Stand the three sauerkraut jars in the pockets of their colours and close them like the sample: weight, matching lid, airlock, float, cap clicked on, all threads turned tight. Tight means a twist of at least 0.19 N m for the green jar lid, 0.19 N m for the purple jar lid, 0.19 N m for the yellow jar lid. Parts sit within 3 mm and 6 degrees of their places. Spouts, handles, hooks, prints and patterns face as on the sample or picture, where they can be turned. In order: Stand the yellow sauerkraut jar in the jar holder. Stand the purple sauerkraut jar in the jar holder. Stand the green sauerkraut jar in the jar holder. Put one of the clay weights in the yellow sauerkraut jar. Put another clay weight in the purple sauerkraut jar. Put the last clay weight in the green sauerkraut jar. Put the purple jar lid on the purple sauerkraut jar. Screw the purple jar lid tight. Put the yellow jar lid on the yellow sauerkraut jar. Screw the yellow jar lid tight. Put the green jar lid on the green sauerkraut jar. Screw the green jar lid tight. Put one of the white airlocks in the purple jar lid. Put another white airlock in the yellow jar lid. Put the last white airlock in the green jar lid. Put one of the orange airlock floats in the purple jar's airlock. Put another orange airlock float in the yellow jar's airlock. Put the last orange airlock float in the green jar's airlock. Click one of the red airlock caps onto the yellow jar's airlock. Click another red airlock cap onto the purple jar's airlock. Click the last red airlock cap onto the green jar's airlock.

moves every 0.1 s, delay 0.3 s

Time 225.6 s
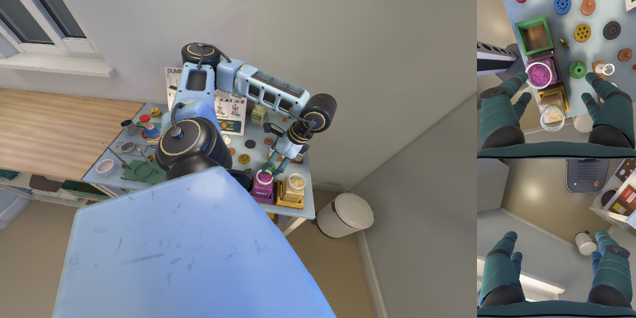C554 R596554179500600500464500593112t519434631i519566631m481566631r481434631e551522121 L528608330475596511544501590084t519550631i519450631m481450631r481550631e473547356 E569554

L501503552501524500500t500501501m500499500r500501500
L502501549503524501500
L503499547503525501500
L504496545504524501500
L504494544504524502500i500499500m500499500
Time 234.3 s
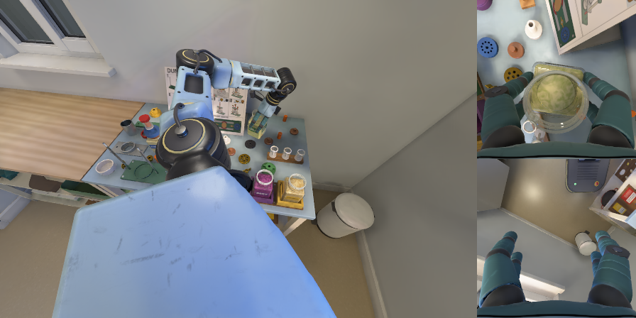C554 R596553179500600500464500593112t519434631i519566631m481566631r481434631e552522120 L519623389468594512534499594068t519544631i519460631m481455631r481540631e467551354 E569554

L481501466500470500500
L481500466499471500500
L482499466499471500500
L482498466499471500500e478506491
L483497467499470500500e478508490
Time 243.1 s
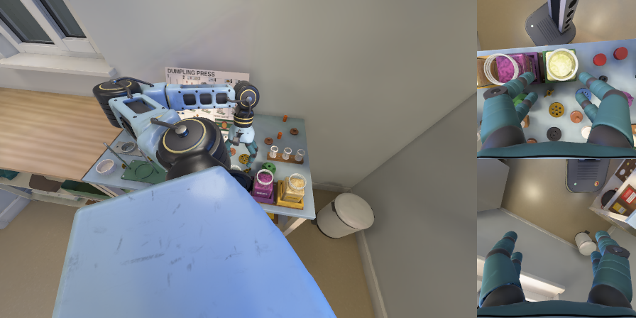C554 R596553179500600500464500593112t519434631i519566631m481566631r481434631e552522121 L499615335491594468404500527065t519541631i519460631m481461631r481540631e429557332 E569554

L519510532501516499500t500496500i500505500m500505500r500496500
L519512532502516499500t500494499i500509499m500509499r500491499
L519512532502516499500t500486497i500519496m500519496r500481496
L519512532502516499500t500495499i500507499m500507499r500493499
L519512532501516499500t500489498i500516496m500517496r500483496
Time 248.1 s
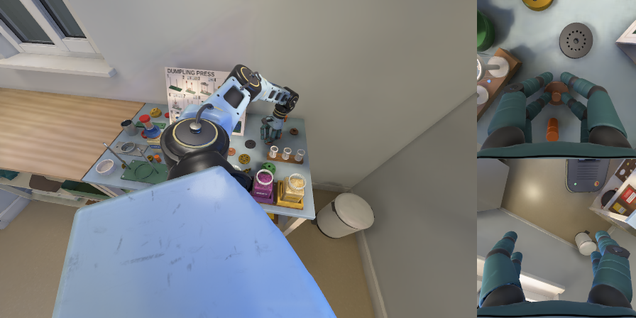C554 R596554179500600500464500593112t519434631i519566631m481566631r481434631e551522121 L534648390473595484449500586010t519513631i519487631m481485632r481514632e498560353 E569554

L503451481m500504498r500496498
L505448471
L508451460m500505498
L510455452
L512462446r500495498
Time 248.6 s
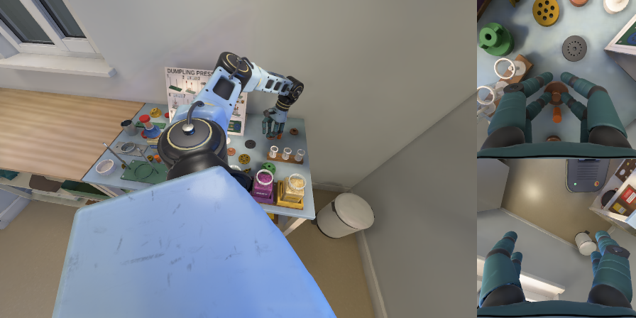C554 R596553179500600500464500593112t519434631i519566631m481566631r481434631e552522120 L535631385474595485449500586010t519513631i519487631m481485631r481514632e489551355 E569554

L513467442
L514472439m500505498
L514475438m500506498r500495498
L514477437e507491499
L513478436e511490499
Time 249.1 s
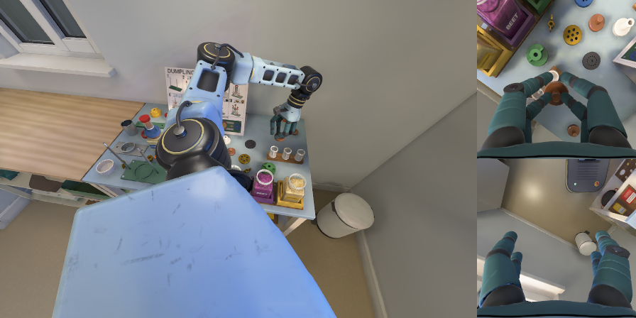C554 R596553179500600500464500593112t519434631i519566631m481566631r481434631e552522121 L540616364474595485449499586010t519513631i519487631m481486631r481514631e482547356 E569554

L513480436e517488498
L513483436m500506498e520491498
L513489441e524492497
L511496447m500507498r500494497
L508505461
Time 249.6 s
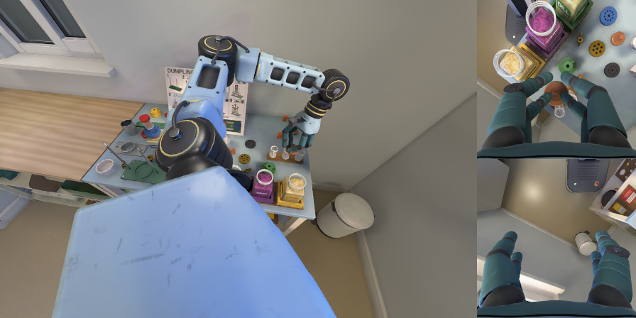C554 R596553179500600500464500593112t519434631i519566631m481566631r481434631e552522121 L546607341473595485449499586010t519513631i519487631m481486631r481514631e484544356 E569554

L504511475
L502510487r500494498
hold
L499502498
Lr500493498
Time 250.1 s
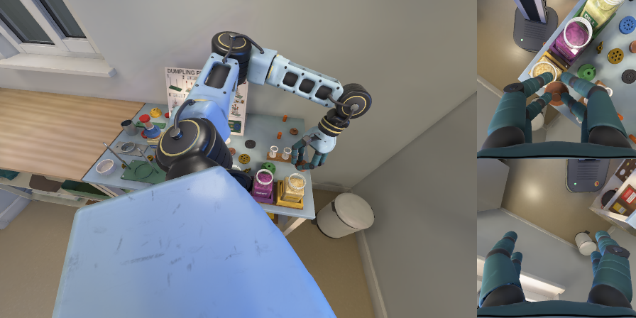C554 R596553179500600500464500593112t519434631i519566631m481566631r481434631e551522121 L550608323473595485449499586010t519513631i519487631m481486631r481514631e493542355 E569554

Lm500507498
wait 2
L496501493m500507497
L493502485r500492498
L490506477
L489509474
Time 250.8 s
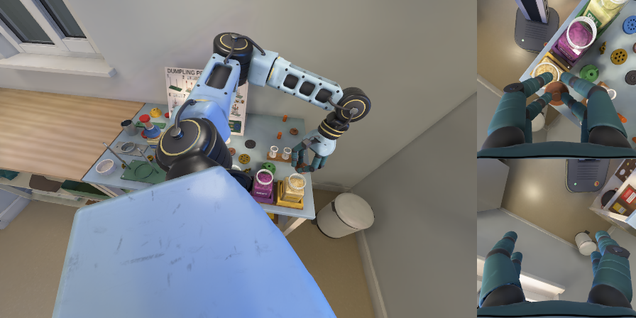C554 R596553179500600500464500593112t519434631i519566631m481566631r481434631e551522121 L550609323473595484449500586010t519513631i519487631m481486631r481514631e493542355 E569554

L491512480
L495513489r500492497
L498514496m500508497
L499514499
L499514500
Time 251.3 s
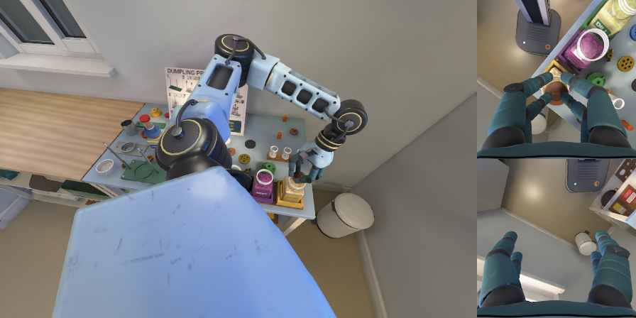C554 R596553179500600500464500593112t519434631i519566631m481566631r481434631e551522121 L546613314473595485449500586010t519513631i519487631m481486631r481514632e494543355 E569554

L499514500r500491497
L499513500
L499512500
L499508500r500491496
hold
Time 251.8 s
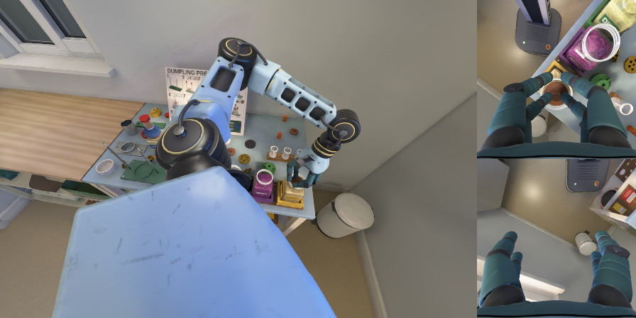C554 R596553179500600500464500593112t519434631i519566631m481566631r481434631e551522121 L546619314473595484449500586010t519513631i519487631m481486631r481514631e495545355 E569554

hold
Lm500508497
hold
hold
Lt500505500i500495501m500503498r500496497
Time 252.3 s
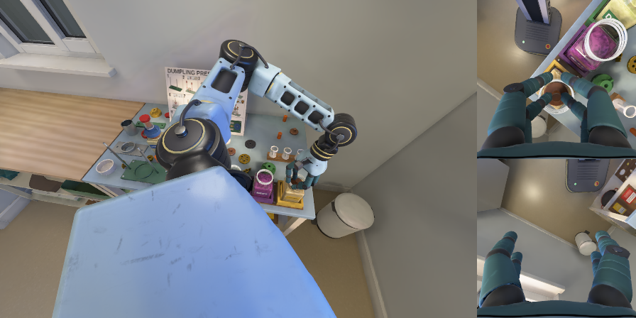C554 R596553179500600500464500593112t519434631i519566631m481566631r481434631e552522121 L546621314473595484449500586010t519513631i519487631m481486631r481514631e495546355 E569554

L499499500i500495500m500502498r500497497
L499498500m500501498r500498497
Lt500501500i500498500m500501498r500498498
Lm500500499r500499499
hold
Lm500499500r500500501
hold
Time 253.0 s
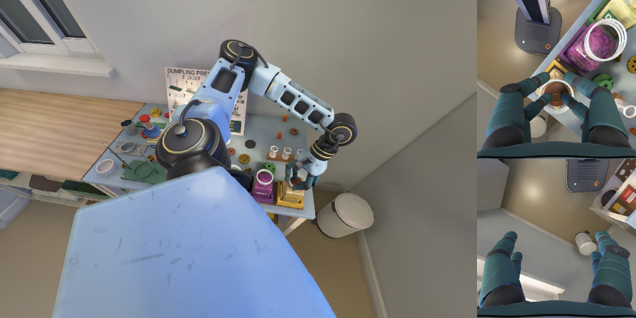C554 R596553179500600500464500593112t519434631i519566631m481566631r481434631e551522121 L546621314473595484449500586020t519518631i519483631m481485630r481515629e495546355 E569554

L499499499m500499501r500501501
Lm500498501
Lt500502500i500497500m500495501r500505501
L499498500m500494501
L499497500t500502500m500493501r500505501
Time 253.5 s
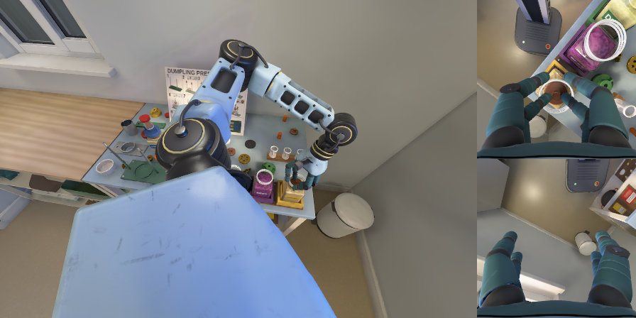C554 R596553179500600500464500593112t519434631i519566631m481566631r481434631e551522121 L546621314473595484449500586020t519518631i519482631m481484630r481515630e495546355 E569554

Lm500493502r500505501
Lm500493502r500505501
Lr500506501
Lm500493502
Lr500507501
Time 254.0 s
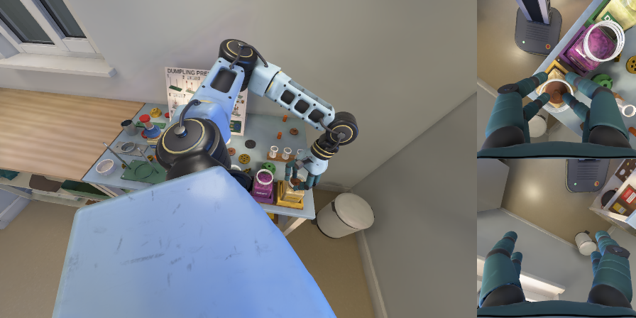C554 R596553179500600500464500593112t519434631i519566631m481566631r481434631e552522121 L546620314473595484449500586025t519520631i519479631m481482631r481518630e495546355 E569554

L499499500m500492502
L499493500r500508502
L499485501500502499500m500491502
L499478505501507498500r500508502
L499476511501513497500m500498500r500503500
L501479519502518497500m500504499r500497499
L503484525501521497500m500505499r500496499
L507489531501523498500m500504499e501493499
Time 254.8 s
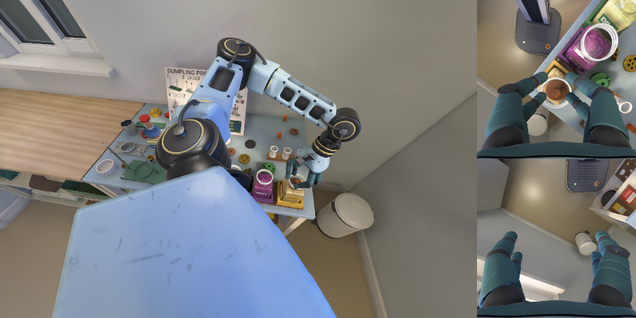C554 R596553179500600500464500593112t519434631i519566631m481566631r481434631e551522121 L546615315474595486453500588025t519520631i519479631m481474632r481525632e493544355 E569554

L510494534501524498500r500498500
L512498536501524499500
L513501538501524499500
L513504539501524500500
L514506540501524501500
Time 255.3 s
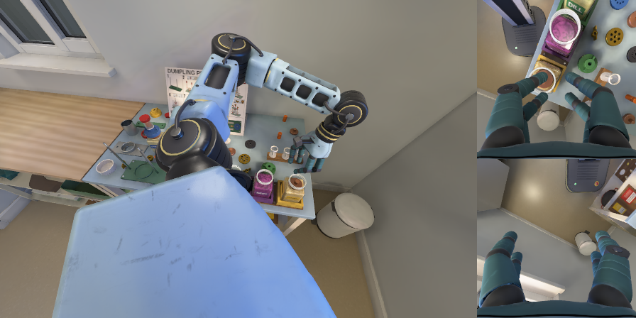C554 R596553179500600500464500593112t519434631i519566631m481566631r481434631e552522121 L549610325475597494478501598025t519520631i519479631m481479631r481522631e492542355 E569554

L514507540501524501500
L515508539501524502500
L514509538502524503500
L513510536502525503500
L512511534503524503500
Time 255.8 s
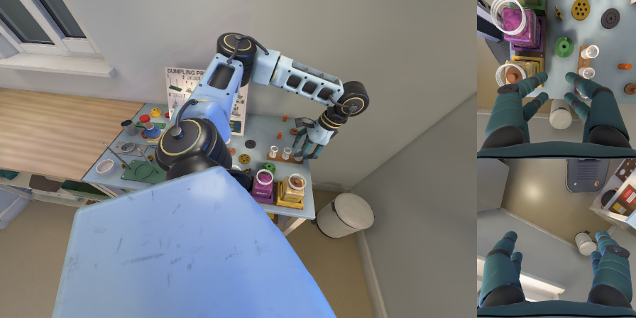C554 R596554179500600500464500593112t519434631i519566631m481566631r481434631e551522121 L555611342474596503513500599025t519520631i519479631m481479631r481521631e495543354 E569554

L510512531503524503500
L508513529503524503500
L505513528503524503500t500501500
L503514526502524502500
L503513526502524501500
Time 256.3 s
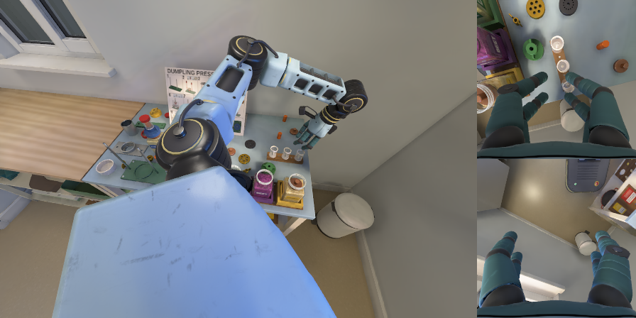C554 R596554179500600500464500593112t519434631i519566631m481566631r481434631e551522121 L560615357472595514546500589025t519520631i519479631m481479631r481521631e501544353 E569554

L502513525502524501500
L502513526502524501500e500501500
L503513526502525501500
L504512526502525500500
L505511526503524500500
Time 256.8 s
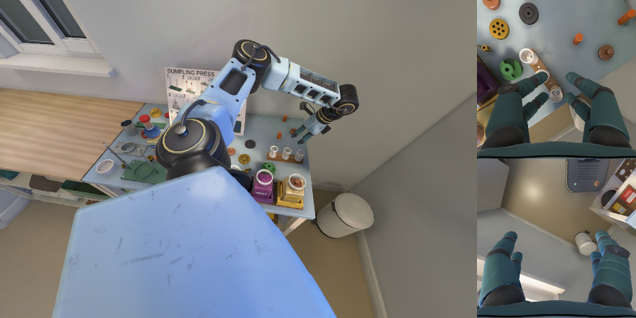C554 R596554179500600500464500593112t519434631i519566631m481566631r481434631e551522121 L562621368476594526573500568026t519521631i519479631m481479631r481521631e503546352 E569554

L505510527503524501500
L508509528504524501500
L510508529506523501500i500499500
L512507529507523501500
L512507528508523501500
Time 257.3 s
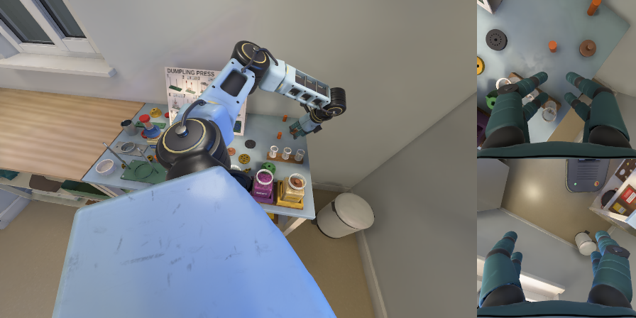C554 R596553179500600500464500593112t519434631i519566631m481566631r481434631e551522121 L564626380485592535592500539026t519521631i519479631m481479631r481521631e502547353 E569554

L511507528509523500500
L510508527510522499500
L508509526510522499500
L507510525510522498500
L505510523509521498500e491510502
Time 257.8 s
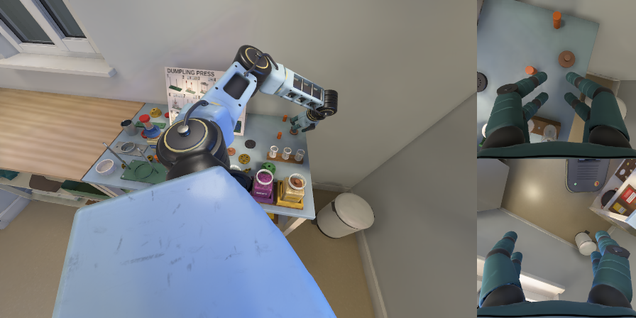C554 R596553179500600500464500593112t519434631i519566631m481566631r481434631e551522121 L570630392497588546600500506027t519521631i519479631m481479631r481521631e503549352 E569554

L503510520508519498500
L501507515507514498500
L500505511505510498500
L500503506503506498500
L500501502
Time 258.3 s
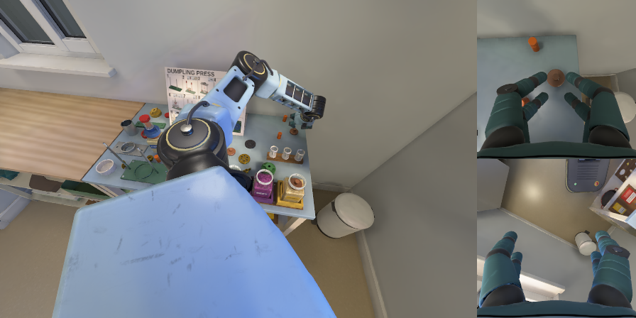C554 R596554179500600500464500593112t519434631i519566631m481566631r481434631e551522120 L573634404515581557596501474027t519521631i519478631m481479631r481521631e500553353 E569554

hold
hold
hold
hold
hold
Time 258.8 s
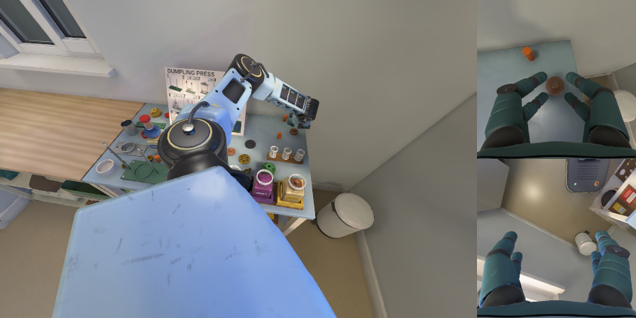C554 R596554179500600500464500593112t519434631i519566631m481566631r481434631e551522120 L574636406521579558594500467027t519521631i519478631m481479631r481521631e499554353 E569554

hold
L500505505
L502512510
L503520515
L504524516
L502524513500501500500
L501521508
L500513504
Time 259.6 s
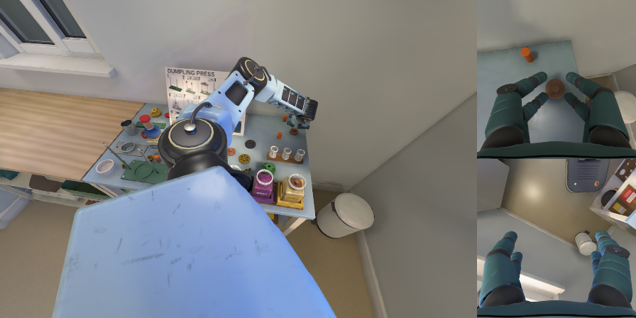C554 R596554179500600500464500593112t519434631i519566631m481566631r481434631e551522121 L575640409521579558594500467027t519521631i519478631m481479631r481521631e504557352 E569554

L499506501
hold
L499500499
hold
Lt500494500i500505500m500505500r500495500
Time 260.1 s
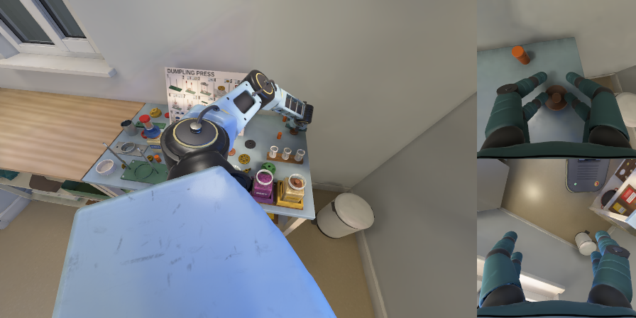C554 R596554179500600500464500593112t519434631i519566631m481566631r481434631e551523120 L575647413521579558594500466027t519521631i519478631m481479631r481521631e507562350 E569554

hold
Lt500494500i500505500m500505500r500494500
Lt500496500i500505500m500505500r500495500
Lt500496498i500506498m500506498r500494498
Lt500492497i500511496m500511496r500489496
Lt500500501i500501500m500502500r500499500
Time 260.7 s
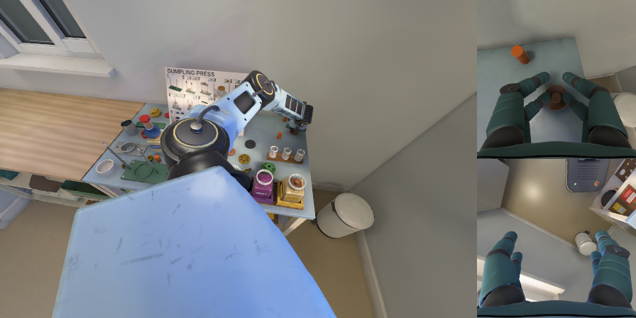C554 R596554179500600500464500593112t519434631i519566631m481566631r481434631e551523120 L575647413521579558594500466017t519516631i519483631m481483631r481516631e507562350 E569554

Lt500502501r500499500
hold
Lm500503500
hold
Lr500497499
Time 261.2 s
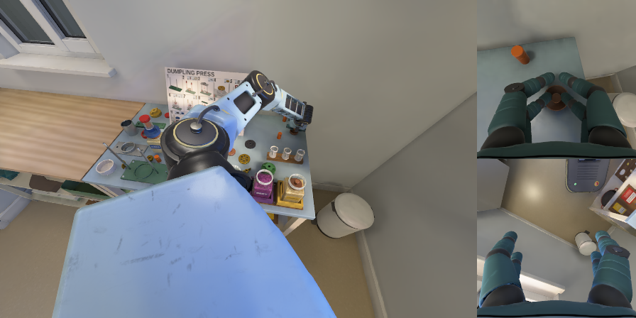C554 R596554179500600500464500593112t519434631i519566631m481566631r481434631e551523120 L575647413521579558594500466007t519512631i519489630m481485631r481515631e507562350 E569554

L499498499m500503499
L499491499
L500483497
L504476487500502500500m500504498r500496499
L508473473500504500500
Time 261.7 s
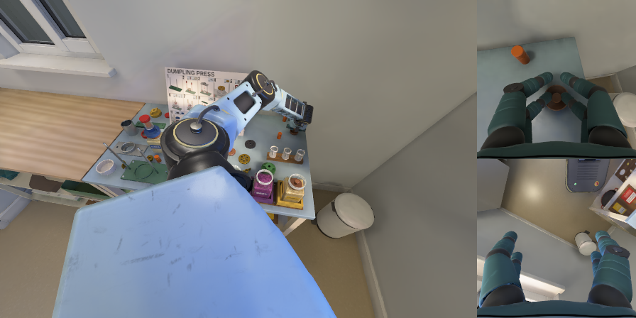C554 R596554179500600500464500593112t519434631i519566631m481566631r481434631e551523121 L575647413521579558594500466010t519513631i519487631m481486632r481515631e507562350 E569554

L513474457500507500500
L516477447500508500500
L519480440500509500500r500495498e498484502
L520482438500509500500
L520484437500509500500
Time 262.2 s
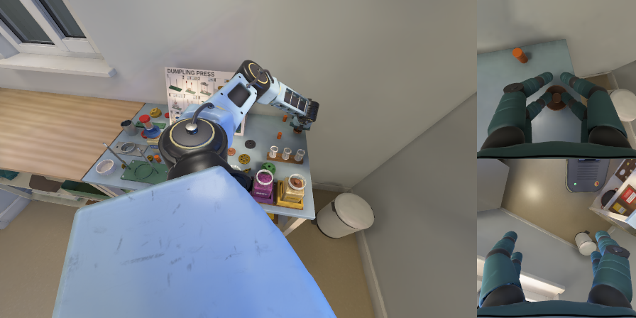C554 R596554179500600500464500593112t519434631i519566631m481566631r481434631e551522120 L578639405523579557593500463010t519513631i519487631m481486631r481515632e503556352 E569554

L520484437500509500500m500505498
L520484437500509500500r500495498
L520484437499509500500
L519484438499509500500
L520484438499509500500r500494498e523492490
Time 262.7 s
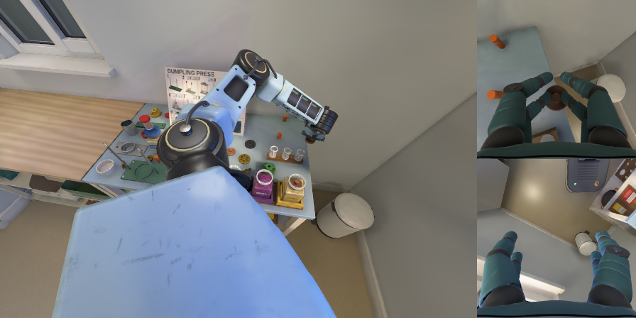C554 R596554179500600500464500593112t519434631i519566631m481566631r481434631e551522121 L586631381530578554587500451010t519513631i519487631m481486631r481514631e502551353 E569554

L519484438500509500500
L520484438500509500500m500506498
L519484438500509500500
L519484439500508500500
L517485443499508500500
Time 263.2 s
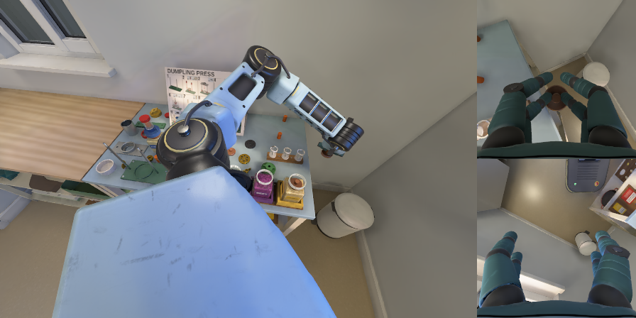C554 R596553179500600500464500593112t519434631i519566631m481566631r481434631e551522121 L596624352537579549580500439010t519513631i519487631m481486631r481514631e512547349 E569554

L515487450499507500500
L512490461500506500500r500493498e520495485
L509493472500504500500m500507498
L504495484
L501497493
